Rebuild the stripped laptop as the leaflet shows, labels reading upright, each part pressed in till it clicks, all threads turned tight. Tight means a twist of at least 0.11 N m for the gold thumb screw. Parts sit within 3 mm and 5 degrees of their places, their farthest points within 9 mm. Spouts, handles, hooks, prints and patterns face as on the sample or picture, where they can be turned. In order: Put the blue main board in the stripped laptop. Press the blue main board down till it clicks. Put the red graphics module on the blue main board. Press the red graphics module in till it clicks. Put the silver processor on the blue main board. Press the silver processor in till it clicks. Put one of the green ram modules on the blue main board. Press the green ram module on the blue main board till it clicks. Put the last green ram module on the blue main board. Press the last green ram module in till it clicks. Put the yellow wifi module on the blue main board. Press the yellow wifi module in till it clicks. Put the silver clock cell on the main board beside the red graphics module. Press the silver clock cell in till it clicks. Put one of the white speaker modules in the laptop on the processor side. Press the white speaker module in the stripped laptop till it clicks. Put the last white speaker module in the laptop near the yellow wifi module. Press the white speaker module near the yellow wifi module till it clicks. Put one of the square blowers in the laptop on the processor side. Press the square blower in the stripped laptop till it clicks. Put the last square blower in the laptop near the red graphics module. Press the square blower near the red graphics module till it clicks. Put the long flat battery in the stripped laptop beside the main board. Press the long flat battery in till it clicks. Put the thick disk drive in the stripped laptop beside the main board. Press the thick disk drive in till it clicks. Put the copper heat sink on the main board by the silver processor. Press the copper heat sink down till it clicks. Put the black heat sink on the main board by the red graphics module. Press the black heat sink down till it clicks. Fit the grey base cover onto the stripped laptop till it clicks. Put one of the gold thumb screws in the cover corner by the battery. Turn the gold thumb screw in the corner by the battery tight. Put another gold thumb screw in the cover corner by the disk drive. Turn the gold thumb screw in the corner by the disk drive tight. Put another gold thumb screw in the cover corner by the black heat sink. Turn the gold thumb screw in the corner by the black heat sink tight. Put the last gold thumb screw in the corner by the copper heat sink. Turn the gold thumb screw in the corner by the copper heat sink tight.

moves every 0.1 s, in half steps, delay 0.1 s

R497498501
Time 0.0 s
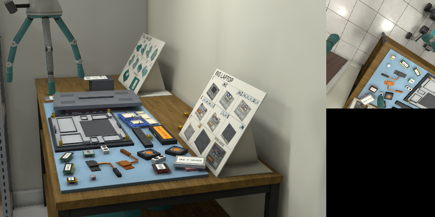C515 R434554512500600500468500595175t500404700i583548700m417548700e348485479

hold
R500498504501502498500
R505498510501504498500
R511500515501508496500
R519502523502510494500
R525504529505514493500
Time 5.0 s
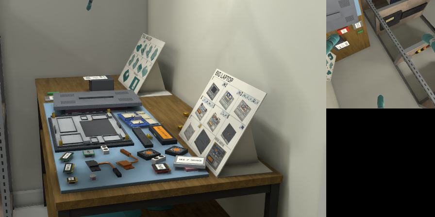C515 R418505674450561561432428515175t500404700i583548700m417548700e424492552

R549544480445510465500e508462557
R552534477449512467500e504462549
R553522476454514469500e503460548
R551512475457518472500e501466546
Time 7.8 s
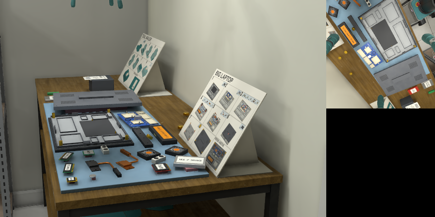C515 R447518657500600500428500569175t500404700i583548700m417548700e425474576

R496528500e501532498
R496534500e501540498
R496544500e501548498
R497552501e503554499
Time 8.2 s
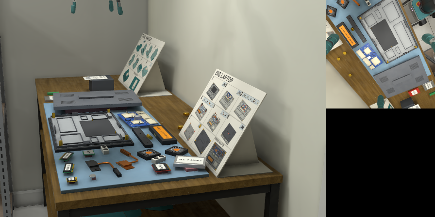C515 R447524657500600500428500569175t500404700i583548700m417548700e425479576

R497560501e503560497
R497562501e503562497
R497560501e505560498
R497548503e504550500
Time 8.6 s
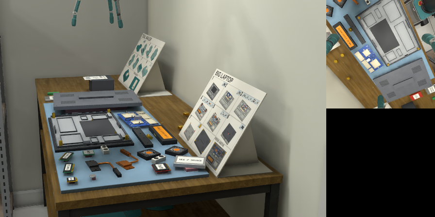C515 R447535657500600500428500569175t500404700i583548700m417548700e426490576

R497540503e503544499
R497540503e503546497
R497548501e505554498
R497552501e505556498
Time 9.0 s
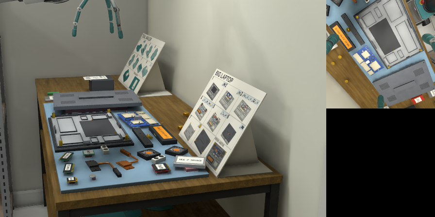C515 R447543658500600500428500569175t500404700i583548700m417548700e426498576

R497552501e507558498
R497552501e509558499
R497552501e510558497
R497554501e511560500
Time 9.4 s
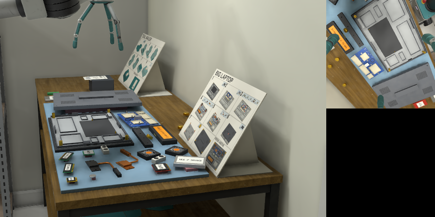C515 R447554657500600500428500569175t500404700i583548700m417548700e428509576

R497552501e512556498
R497552501e513558499
R497548501e513556501
R497550501499500502500e513558501
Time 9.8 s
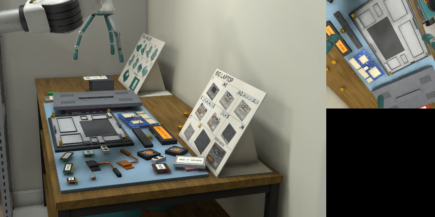C515 R447565657500600500428500569175t500404700i583548700m417548700e430521575

R497544501e513550501
R497546501e513554499
R497544501e515554500
R497546503e515556500
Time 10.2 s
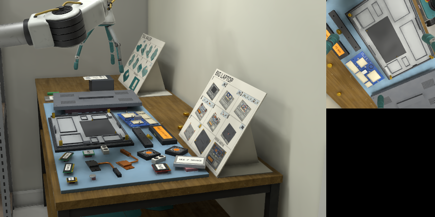C515 R447572657499600500428499569175t500404700i583548700m417548700e432528575

R497544503e515552500
R497544503e516552498
R497546501e518556498
R497546501e520558499
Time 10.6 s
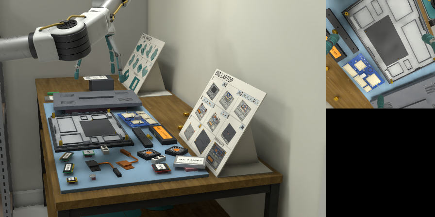C515 R447581658499600500428499569175t500404700i583548700m417548700e435538575

R497548501e520560499
R497546501e520558499
R496544500e520556499
R496544500e520556499
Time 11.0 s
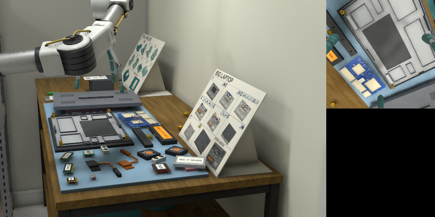C515 R447591658499600500428499569175t500404700i583548700m417548700e439550575

R496540500e520552499
R497534501e521550502
R496528500e523548502
R496522500501500498500e518538503
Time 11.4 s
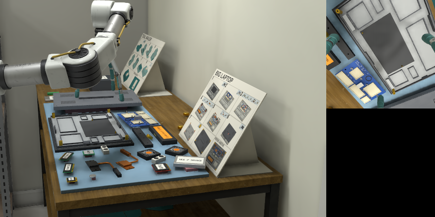C515 R447597657499600500428499569175t500404700i583548700m417548700e442557575

Re511524500
hold
hold
hold
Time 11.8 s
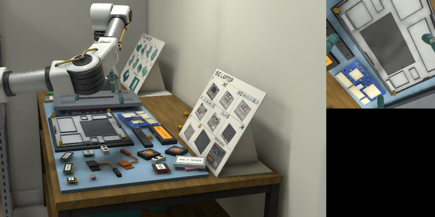C515 R447599657500600501428500569175t500404700i583548700m417548700e444562576

hold
R497500501
hold
R499500504t500503500i497498500m503498500
R503504510t500509500i492496500m508496500
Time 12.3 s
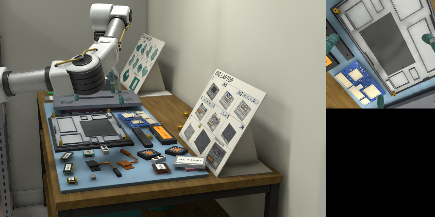C515 R447599657500600500428500569175t500404700i583548700m417548700e444562576

R509506514t500512500i490494500m510494500e500492506
R511508517t500511500i490494500m510494500e499486504
R511506517500498500500t500511500i490494500m509494500e497482501
R509506516t500511500i490495500m510495500e498486506
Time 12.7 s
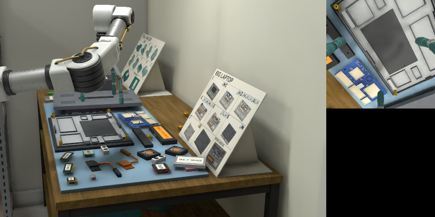C515 R449601660500600500427500569147t500420700i569540700m431540700e444559577

R512506518500498500500t500511500i490495500m510495500e498488506
R514508518501496498500t500511500i490494500m510495500e498488510
R515510521t500511500i491494500m509494500e498488510
R515510523500496500500t500511500i490494500m509494500e499488514
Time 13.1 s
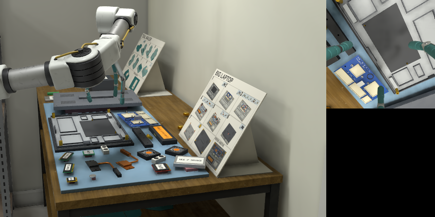C515 R452602663500600500426500568121t500433700i557533700m442534700e443557578

R516510524t500511500i490494500m510494500e498488516
R518510526500496500500t500511500i490494500m510494500e496482520
R519510527t500512500i490494500m510494500e495482517
R521512528501496498500t500512500i490494500m510494500e496482522
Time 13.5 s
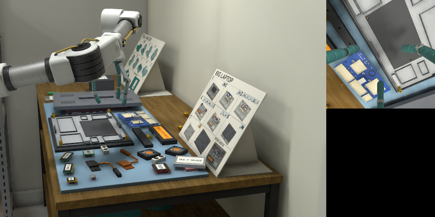C515 R455604667499600500425500566092t500448700i545526700m454526700e443554581

R523514528t500512500i490494500m510494500e497490525
R522514530501496498500t500512500i489494500m511494500
R521512530501496498500t500512500i489494500m511494500
R521514530t500513500i489494500m511494500
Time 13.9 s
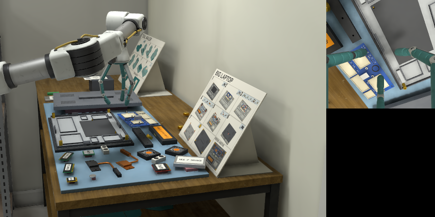C515 R460607672500600500423500564061t500464700i532518700m467519700e442551586

R522514530500496500500t500502499i498499499m502499499
R522514530t500509498i488493497m512493497
R522512530500496500500t500503500i497498500m503498500
R521512528i497498501m503498501
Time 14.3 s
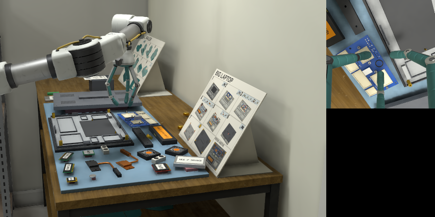C515 R464610677499600500422500563037t500475698i521512698m479512698e442553592

R521512528t500506499i493496499m507496499
R522514532t500499500i501500500m500500501
R527516536499498497500t500498500m499501500
R531520542t500496501i505503501
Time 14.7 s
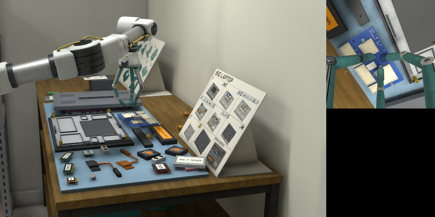C515 R469613683499600500421500562034t500476699i520511699m480511699e441554600

R533520541
R527518534
R516512524
R506506511
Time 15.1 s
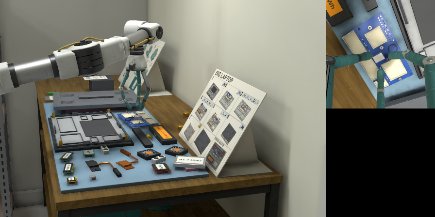C515 R475616689500600499421500561037t500475699i521512699m479512699e439556608

R500502504
hold
hold
hold
R498508499
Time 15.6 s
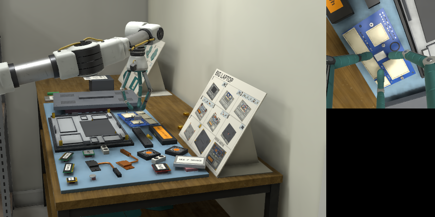C515 R475617690500600499421501561037t500475699i521512699m479512699e438556610

R498516499502500501500
R498528499
R498532499502502501500
R498532499
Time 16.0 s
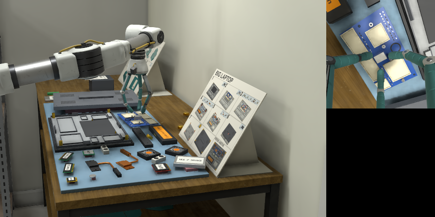C515 R476621690500600500421500561037t500475699i521512699m479512699e439558609

R497528501t500503500i498499500m502499500
R497522501t500505500i496498500m504498500
R497514501t500505500
Rt500505500i496498500m503498500
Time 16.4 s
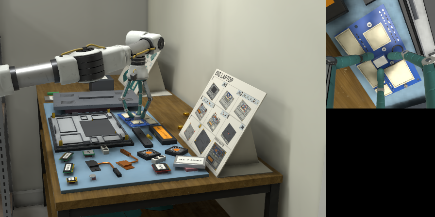C515 R476626690500600500421500562030t500479699i519511699m482511699e440561608

R497500501500498500500t500505500i496498500m503498500
Rt500505500m503498500
R496498500500500500500t500505500i496498500m503498500
Rt500502499i498499499m502499499
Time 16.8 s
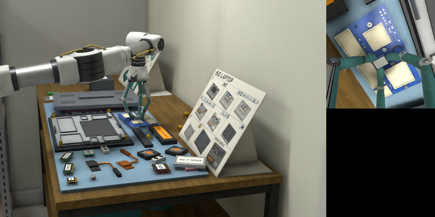C515 R476627690500600500421499561022t500485700i515509699m484509700e440562608

Rt500505497i493495497m508495497
Rt500510496i487492495m513492495
Rt500512496i485491494m515491494
hold
Rm515491494
hold
R498496499t500512496i485492494m516490494
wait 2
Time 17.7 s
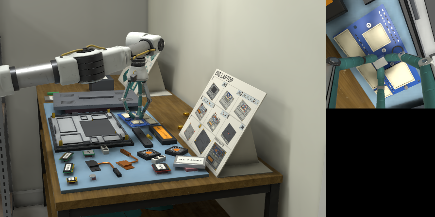C515 R476627690500600500421499562018t500486698i513508698m486509699e440562608

R497496501
hold
R497496501
hold
R497492501
R497486501
R496474499
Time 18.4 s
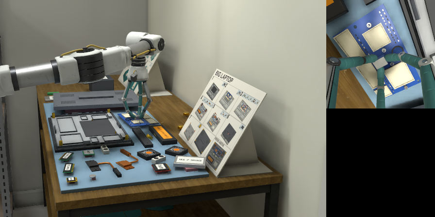C515 R476626690500600500421499562018t500486698i513508698m486509699e440561608

R493462497
R488456493500496500500
R483462489500490500500
R480472486500476500500
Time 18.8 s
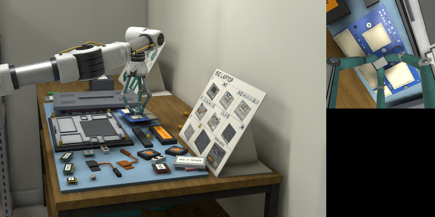C515 R475621689500600500421499561018t500486698i513508698m486509699e440559607

R477478482500458500500
R475484482500442500500
R471488480500432500500
R469492479500424500500
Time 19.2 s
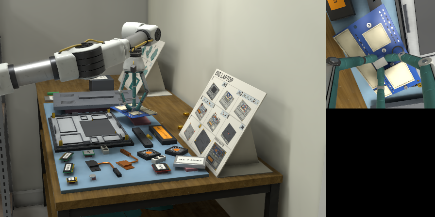C515 R472617686500600500409499542018t500486698i513508698m486509699e441557603

R468494477500422500500
R465496473500422500500
R463496473500422500500
R463496473500422500500m516489494
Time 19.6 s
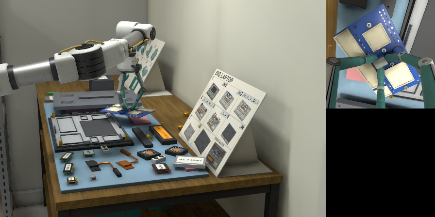C515 R466616682500600500400500495018t500486698i513508698m486509699e442557597

R462496472499422502500
R462498472499422502500
R462498472500422500500
R462496472500422500500
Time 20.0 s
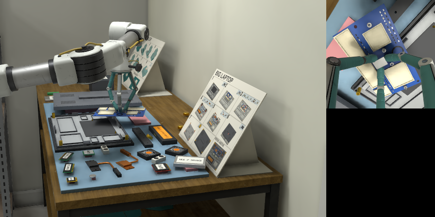C515 R460616677499600500415499448018t500486698i513508698m486508699e443558590

R460496469500422500500
R462498470500420500500
R462498472500420500500
R465498473499422502500
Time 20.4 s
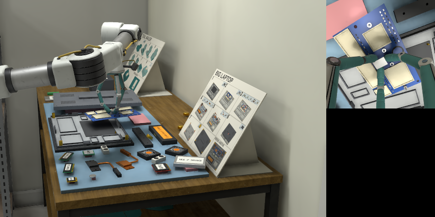C515 R453616671500600500450500414018t500486698i513508698m486508699e444559584

R466496476499422502500
R468498477500422500500e501502477
R470498478500422500500
R471498480500422500500
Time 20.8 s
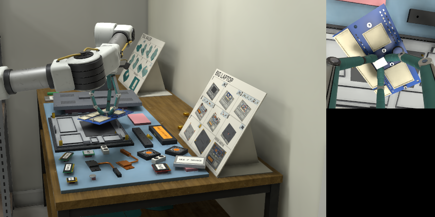C515 R447616667499600500497500400018t500486698i513508698m486508699e444560579

R472498483500422500500
R476500484500422500500
R478500485498426499500
R482500486498436499500
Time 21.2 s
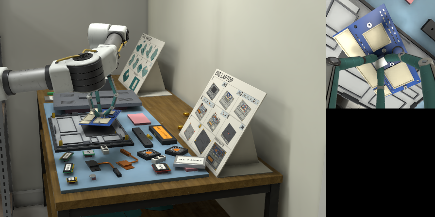C515 R443617663500600500545500411018t500486698i513508698m486508699e444561576

R483502489500452500500
R486506492500470500500
R489510496
R493510497
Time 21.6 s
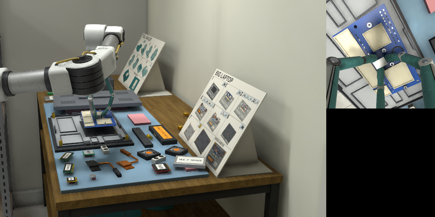C515 R440618661500600500572500431018t500486698i513508698m486508699e444563574

Rt500511497i486491495m517488493
R497500501500500500500
hold
hold
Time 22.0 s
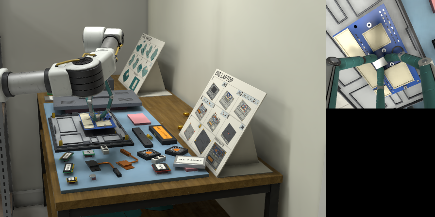C515 R439619660500600500573500431018t500485699i513507698m486508699e444563574

R497496501
R497500501500498500500
R499508504
R500518504497498501500
R500522504497498501500
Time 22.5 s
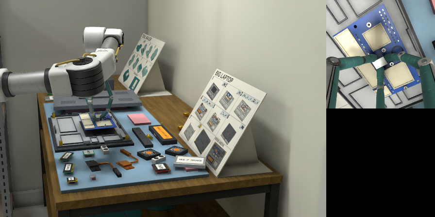C515 R440620661500600500573500432018t500485699i513507699m486508699e444564574

R499520504
R497516503
R497512503
R497508501
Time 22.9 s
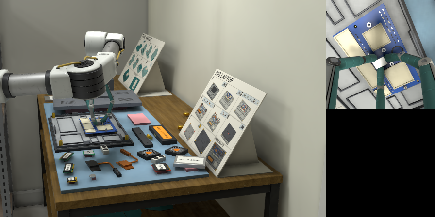C515 R440624661499600499574500433018t500485699i513507699m486508699e444566575

Rt500506498i493496498m508495497
Rt500499500i500500501m501500500
Ri501500500m499500500
Rt500499500i501501500m499501500
Rt500498500i502501499m498501500
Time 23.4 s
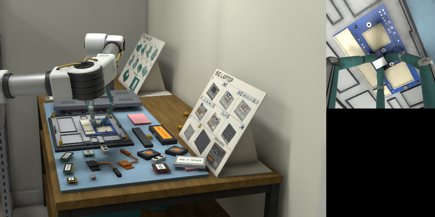C515 R440625661499600499574500433022t500483699i515508699m484509699e444566574

Rt500497500m498501500
Ri502501500
Rt500498500
Rt500498500i502501501m499501500
hold
R497488501i501501500
R497470501i501501500
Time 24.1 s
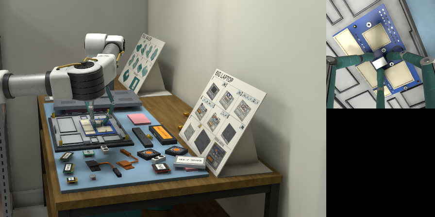C515 R440625661499600499574500433029t500479699i518510699m482510699e444567574

R497464501t500504500i496498500m504498500
R496472500501500498500
R496488500503500499500t500504500m504498500
R496496500t500504500i496498500m504498500
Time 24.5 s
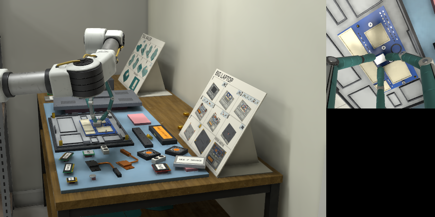C515 R440620661500600499574500433022t500482699i515508699m485509699e444564575

R496500499t500504500i496498500m504498500
R496504500t500504500i496498500m504498500
R497506501t500504500i496498500m504498500
R497508501t500504500i496498500m504498500
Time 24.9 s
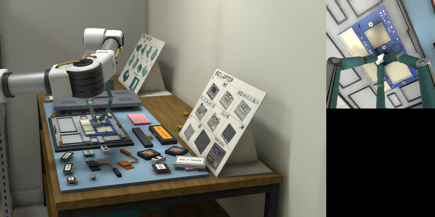C515 R439621661500600500574500433012t500487699i510506699m489506699e444564574

R497510501t500500501i499500500m500499500
R497518501t500506498i492495497m508495497
R497524501t500502500i499499500m501499500
R498532499t500507498i492495497m508495497
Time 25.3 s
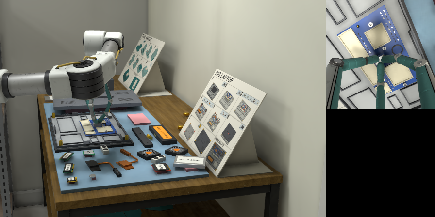C515 R439623661500600501574500433001t500492698i505503698m495503698e444566574

R501534498t500515494i482489491m518489491
R501534498t500524489i470482483m529483483
R503524497
R501508496i472484485m528484485
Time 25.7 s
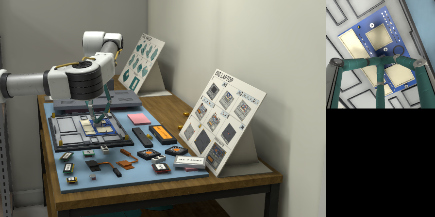C515 R439623661500600501574501433000t500495696i504502696m496502696e444566573

R501500498
R501498498
hold
hold
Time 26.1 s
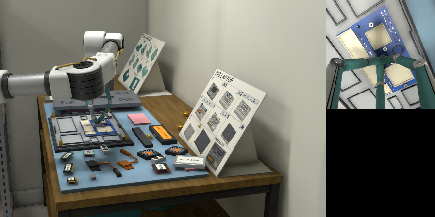C515 R439623661500600500574501433000t500495696i503502696m496501696e444566574

hold
hold
R497492501t500494503i503502503m497503503
R497484501t500504499i491495497m509495497
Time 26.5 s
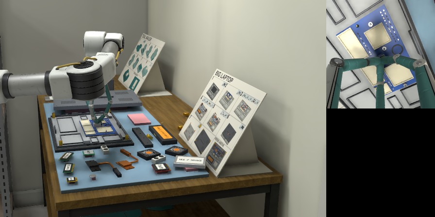C515 R439623661500600500574500433000t500495696i503502696m496501696e444566574

R497470501t500515494i478488489m522488489e498482499
R497462501t500499501i500501500m501501500
R497462501t500497502i504503502m496503502
R497472501t500497502
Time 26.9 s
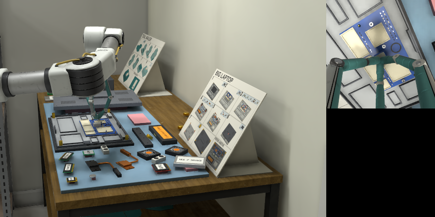C515 R440618661500600500574500433000t500492698i505502698m495502698e444563574

R497484501
hold
hold
hold
